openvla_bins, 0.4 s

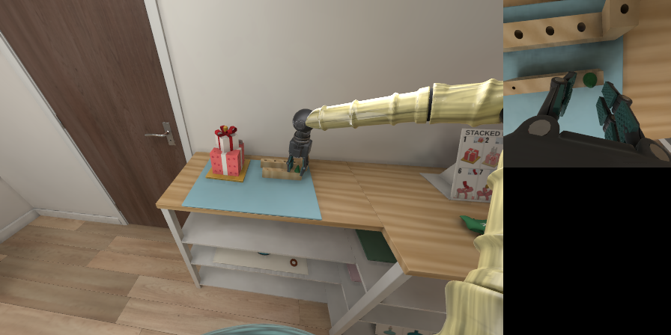R 207 3 789, 4 77 64, 86 29 -41, 47. Camera 544, 0 -81 -58

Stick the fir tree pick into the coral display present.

129 132 131 128 128 128 107
